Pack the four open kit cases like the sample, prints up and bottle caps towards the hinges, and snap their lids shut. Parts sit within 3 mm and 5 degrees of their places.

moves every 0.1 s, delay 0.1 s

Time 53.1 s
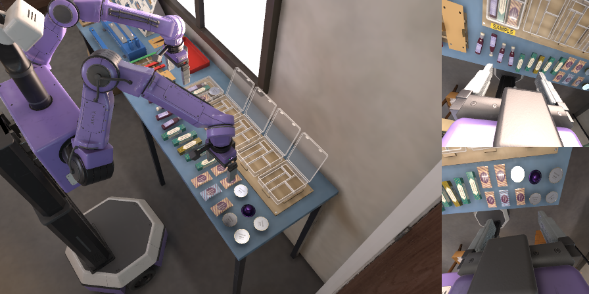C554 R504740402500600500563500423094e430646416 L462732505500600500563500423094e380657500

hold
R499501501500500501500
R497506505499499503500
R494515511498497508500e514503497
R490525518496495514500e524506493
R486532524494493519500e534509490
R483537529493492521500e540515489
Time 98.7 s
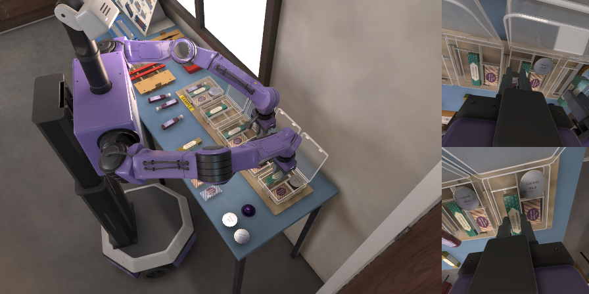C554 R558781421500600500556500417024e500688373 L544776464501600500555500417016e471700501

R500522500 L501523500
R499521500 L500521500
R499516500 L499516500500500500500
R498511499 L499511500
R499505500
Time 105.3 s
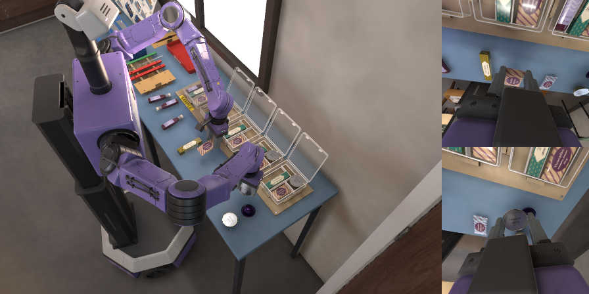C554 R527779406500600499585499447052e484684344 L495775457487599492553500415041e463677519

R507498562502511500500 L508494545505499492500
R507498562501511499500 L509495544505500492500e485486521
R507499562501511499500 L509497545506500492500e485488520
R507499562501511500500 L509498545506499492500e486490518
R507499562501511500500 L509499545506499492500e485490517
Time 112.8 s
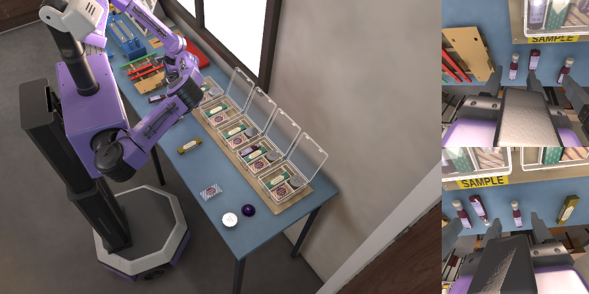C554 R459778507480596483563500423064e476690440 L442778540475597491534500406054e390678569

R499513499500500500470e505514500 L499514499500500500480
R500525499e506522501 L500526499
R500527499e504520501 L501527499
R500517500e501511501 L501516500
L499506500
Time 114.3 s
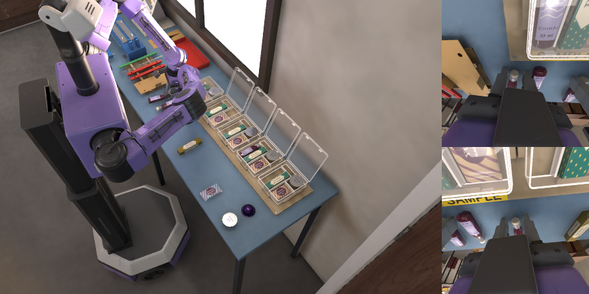C554 R459795506479597484563500423034e478704440 L442795540476597491535500406034e399685570

hold
R499500500
hold
R500500500500500500477 L500500500500500500477
hold
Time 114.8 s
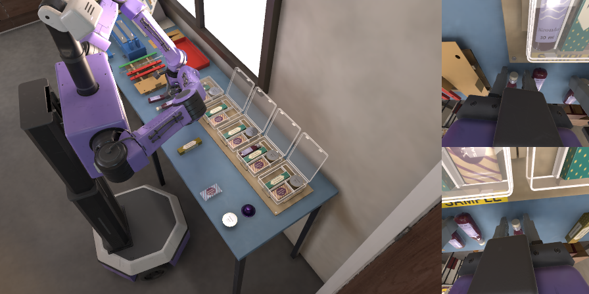C554 R459796506480597484563500423034e478705441 L442796540476597491535500406034e399685570

hold
hold
R500497500500500500494 L500497500
R500484500 L500483500500500500494
R502469498 L502469499
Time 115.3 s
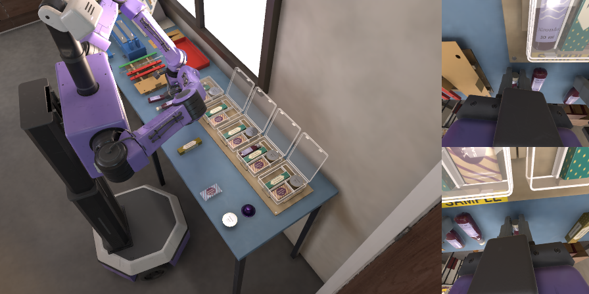C554 R459795506480597484563500423017e478705440 L442795540476597491535500406016e399685570

R512467491500500499500e510478486 L509467495500499500500e492486496
R524475483501501498500e516480478 L517475490501498499500
R537482475501501498500e521484471 L527483485502498499500
R546485469501501498500e522483466 L535485481502497498500
R549487466501501497500e522486462 L538487479502497497500
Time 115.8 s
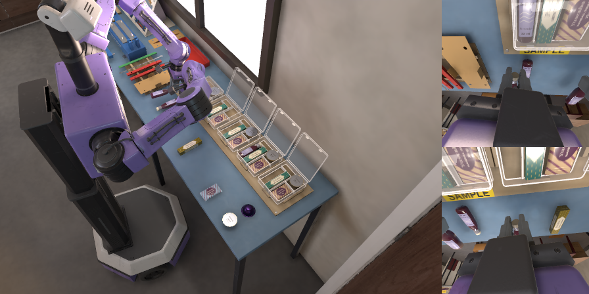C554 R468783500482597486563500422017e484696433 L449783536478597493537501407016e399679568

R550488465502502497500 L538487478501497496500
R549489465502502497500 L537489478501497496500
R550491465502501497500 L538491478501497496500
R551493466501501497500e512494464 L539492479502497496500e529497482
R551494466501501497500e511498465 L540493479502497496500e528500482
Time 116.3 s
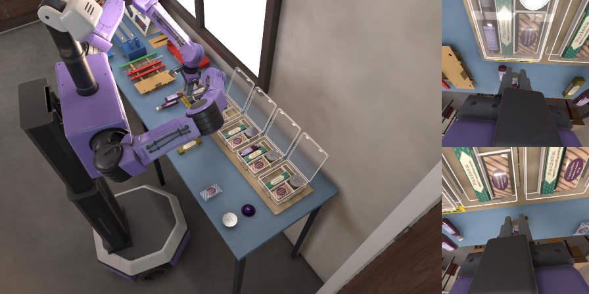C554 R492778484487599490561500421017e492689415 L467778526484598494542502409016e413675560

R551495466502502497500e510501465 L540494479502497496500
R550495465502502496500e508500466 L539495478501497496500
R551496465502502496500e506501468 L539496478501497496500
R550496465502501497500e505503471 L539497478502497496500
R551497465502501497500e504505473 L540497479502497496500
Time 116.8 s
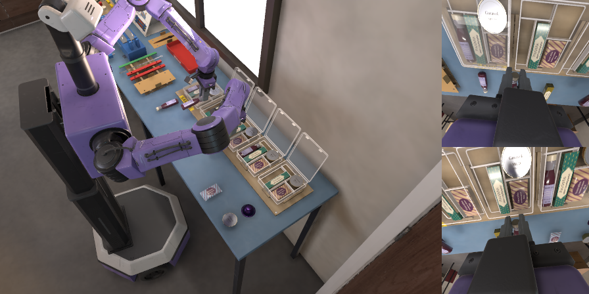C554 R515776468492599494559500419017e497689398 L485776516489599496547502412016e427675551

R551498465502501497500e503506475 L540497479502497496500
R551499465502502496500e502507477 L539498479502497496500
R550499466502502497500e502509481 L539499478501497495500
R550499466502502497500e502511484 L540499479501497495500
R551500465502501497500 L540500479501497496500
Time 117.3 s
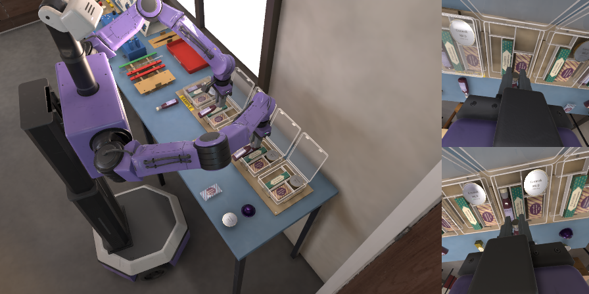C554 R539775452496600497557500418017e498692387 L504775505495600499551501414016e439679539

R551501465502501496500 L540501479502497496500
R549502466502501496500 L539502480502497496500
R541502472 L532503483
R531503479501501498500 L524503488501499497500
R518502489 L514503494
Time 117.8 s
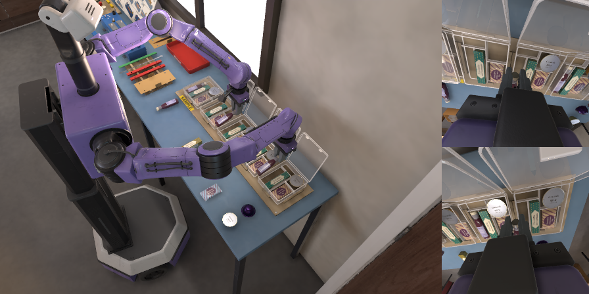C554 R561776436500600501556501417017e499698383 L521776496499600501555501416016e449687525

R509501495 L508502498
hold
hold
hold
hold
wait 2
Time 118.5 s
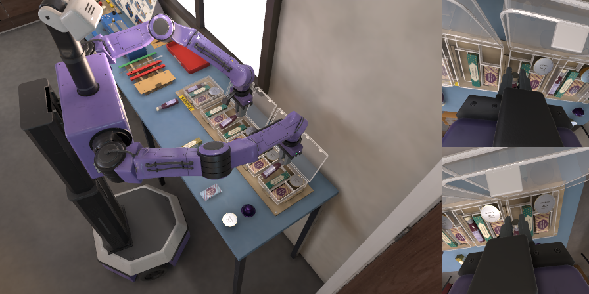C554 R565776434501600501555500417017e499700385 L524776495501600501555500416016e450689521

hold
R500509500 L500508501499499501500
R501517500499500501500 L501516501
R500523500e502516506 L500522501
R500520500 L500521500
R499516499 L499516500
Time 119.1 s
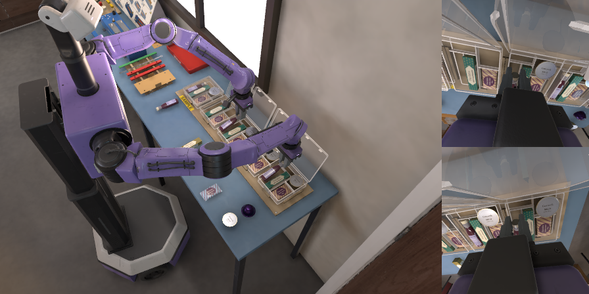C554 R565782434500600500555500417017e500703386 L524782495500600500555500417016e451693521

R499511499 L499511500e501509502
L499505500
hold
hold
L500500500
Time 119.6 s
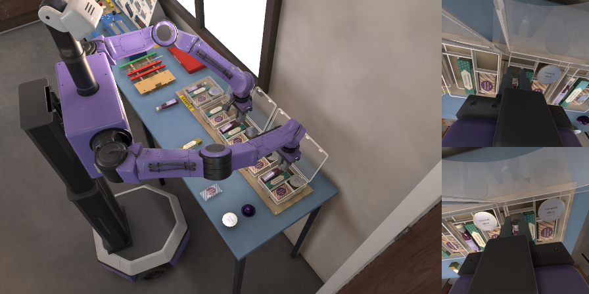C554 R565786434500600500555500417017e500706387 L524786495500600500555500417016e452696521

R500500500
R500500500500500499524 L500500500500500500512
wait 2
R500500500
R500499500 L499498500
R500492500 L499492500
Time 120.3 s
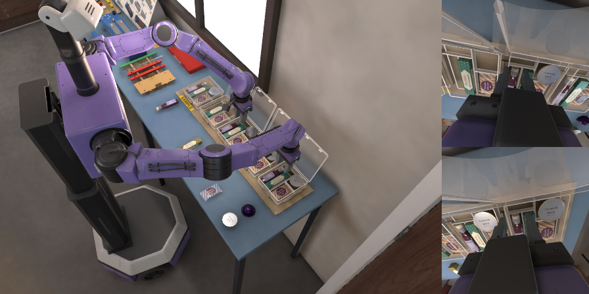C554 R565786434501600500555500417041e500705386 L524786495500600500555500417028e452696521

R498486498 L498485501
R489487488 L487480505
R477493477 L473479511
R466498465 L458479517
R458499458500500501500e484486441 L448481521e469461536
